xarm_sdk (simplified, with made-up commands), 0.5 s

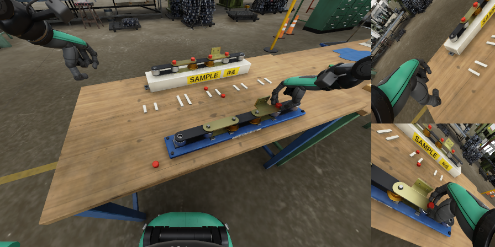R 522 -359 74, 1 0 -100, 94 35 1, 20, tips 15 30 124, 24 64 125, 6 66 125, -10 41 58, -21 41 53. L 545 309 182, 0 0 -100, -100 1 0, 30, tips 16 -16 107, 16 -77 107, 6 -44 74, -10 -40 66, -22 -39 60. Base. Head 0 40. Camera 162 0 391, 64 0 -77, 0 -100 0
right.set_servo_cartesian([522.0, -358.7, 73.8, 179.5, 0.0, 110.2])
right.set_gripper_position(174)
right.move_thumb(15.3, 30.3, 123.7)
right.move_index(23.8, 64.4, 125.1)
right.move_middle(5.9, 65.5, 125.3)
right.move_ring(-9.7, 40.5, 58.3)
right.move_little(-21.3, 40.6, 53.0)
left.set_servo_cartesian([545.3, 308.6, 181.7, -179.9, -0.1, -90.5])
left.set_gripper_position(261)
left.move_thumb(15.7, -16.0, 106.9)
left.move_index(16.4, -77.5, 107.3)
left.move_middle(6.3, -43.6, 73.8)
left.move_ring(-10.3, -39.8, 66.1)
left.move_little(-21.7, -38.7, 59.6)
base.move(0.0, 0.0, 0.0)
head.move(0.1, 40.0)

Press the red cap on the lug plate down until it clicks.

right.set_servo_cartesian([522.0, -358.9, 78.9, 179.8, 0.4, 110.1])
right.set_gripper_position(0)
right.move_thumb(16.2, 46.0, 118.7)
right.move_index(22.6, 56.4, 123.0)
right.move_middle(5.8, 56.4, 121.4)
right.move_ring(-10.7, 42.0, 56.0)
right.move_little(-21.2, 41.5, 51.3)
left.set_servo_cartesian([545.1, 308.5, 181.9, -179.9, -0.1, -90.4])
left.set_gripper_position(266)
left.move_thumb(16.2, -15.1, 107.0)
left.move_index(16.5, -78.2, 107.5)
left.move_middle(6.3, -43.6, 73.9)
left.move_ring(-10.4, -39.8, 66.0)
left.move_little(-21.5, -38.6, 59.6)
base.move(0.0, -0.1, 0.0)
